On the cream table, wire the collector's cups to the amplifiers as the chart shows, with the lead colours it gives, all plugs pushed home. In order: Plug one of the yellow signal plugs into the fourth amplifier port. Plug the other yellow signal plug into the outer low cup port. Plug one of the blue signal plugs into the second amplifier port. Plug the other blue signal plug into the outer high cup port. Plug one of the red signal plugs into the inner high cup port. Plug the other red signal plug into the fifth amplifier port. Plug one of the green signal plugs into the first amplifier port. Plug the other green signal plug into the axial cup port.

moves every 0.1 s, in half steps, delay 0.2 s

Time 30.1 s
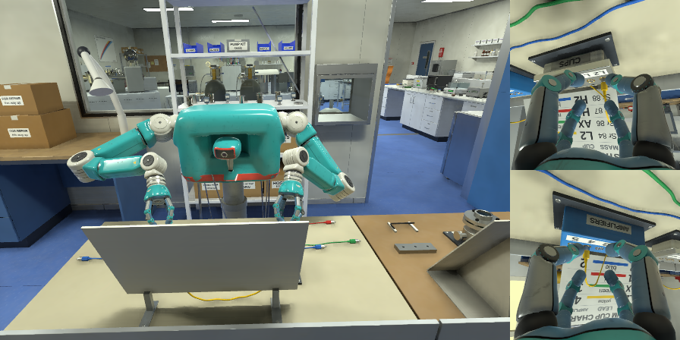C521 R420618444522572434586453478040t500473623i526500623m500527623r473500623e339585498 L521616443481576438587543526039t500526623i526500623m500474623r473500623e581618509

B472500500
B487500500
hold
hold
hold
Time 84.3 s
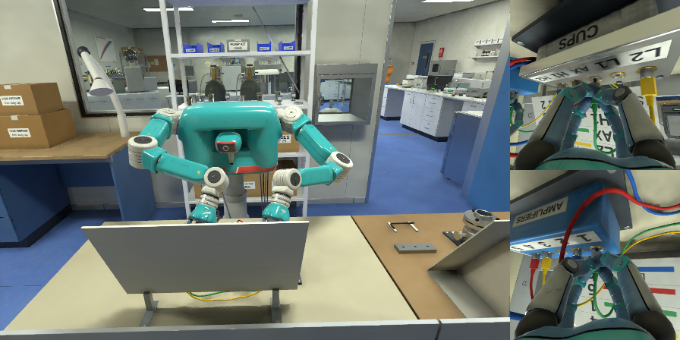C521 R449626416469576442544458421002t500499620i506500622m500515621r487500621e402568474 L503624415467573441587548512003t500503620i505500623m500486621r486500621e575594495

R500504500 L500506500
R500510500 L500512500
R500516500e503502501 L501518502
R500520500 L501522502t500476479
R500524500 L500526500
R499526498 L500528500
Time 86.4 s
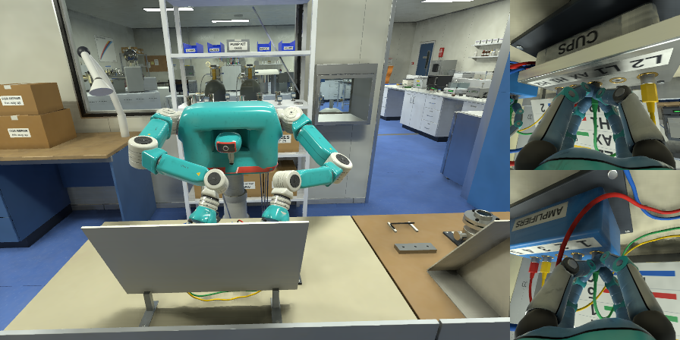C521 R449628416469576443544459421002t500500620i506500622m500516621r487500621e402568474 L503626415467574441587548512004t500503620i506500623m500486621r486500621e574595495

R505482511i520500502m500512502r485500502 L505482511t500522503i520500501m500487502r486500502
R508468521t500480504m500513503r484500503 L509470518i518500503m500486503r485500503
R511462528m500508502r491500502 L511462528m500492502r492500502e518500509
R511452532i504500500m500502500r498500500 L516452537m500498500r498500500e519506515
R510444539r501500500 L519446544i502500500m500501500e524502517
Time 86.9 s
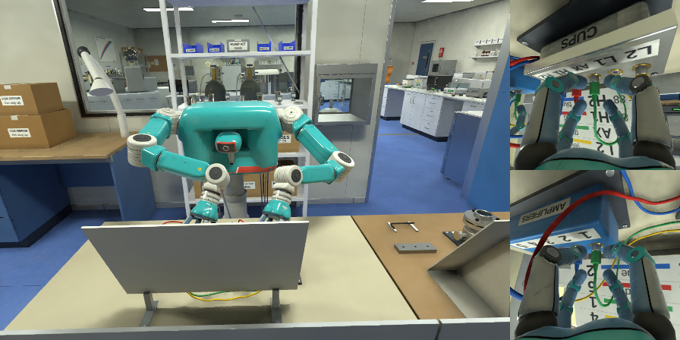C521 R451622419469576442544458421039t500475623i525500623m500527624r472500623e401565473 L505620419467574441587548512040t500526623i525500623m500472623r472500623e578594496

R508434549 L520438555e522506518
R506428555 L521434566r501500500e517516521
R506424557e494452501 L522430569e512516521
R504424558e499428503 L524428568e505514515
R506426557e504408509 L522430567e509502509
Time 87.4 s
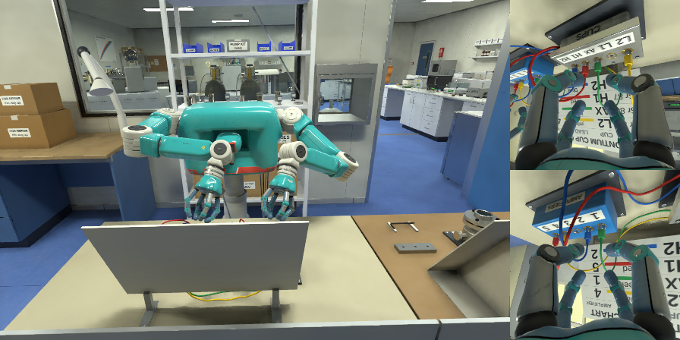C521 R453604432470576442545458421040t500473624i527500623m500526623r473500623e399555473 L511603434467574441587548512040t500527623i526500623m500473623r473500623e583596502

R503432552e507404514 L520438564
R501448539e508422516 L516452548
R501466526e507444514 L510468531
R502484513 L503484514
L500492504
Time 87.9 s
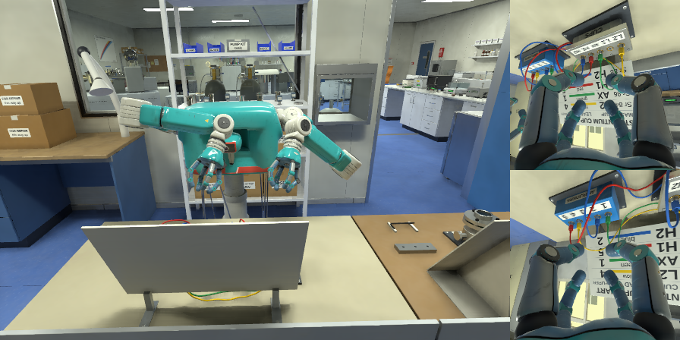C521 R454589443470576442545458421040t500473624i527500623m500526623r473500623e400533476 L516589448467574441587548512040t500527623i527500623m500473623r474500623e586594503

hold
hold
R499496503 L501498502
hold
hold
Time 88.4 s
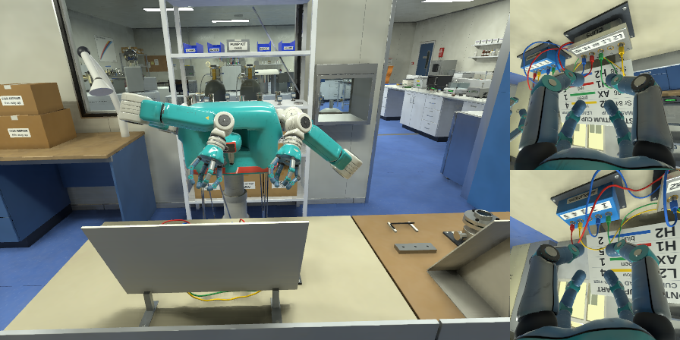C521 R454588444469576443544458421040t500473624i527500623m500526623r473500623e400532477 L517588449467574441587548512040t500527623i527500623m500473623r474500623e586594503

hold
hold
hold
hold
hold
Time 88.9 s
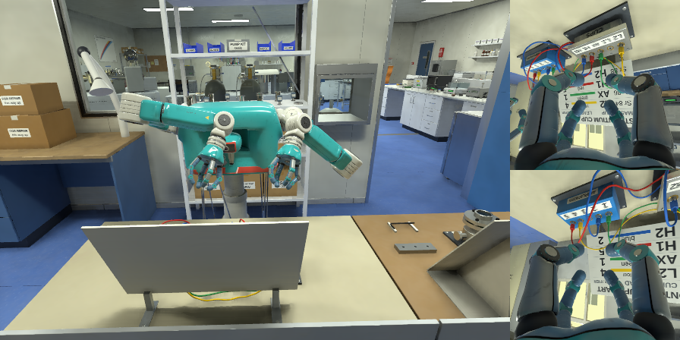C521 R454588444469576443544458421040t500473624i527500623m500526623r473500623e400532477 L517589449467574441587548512040t500527623i527500623m500473623r474500623e586594503

done
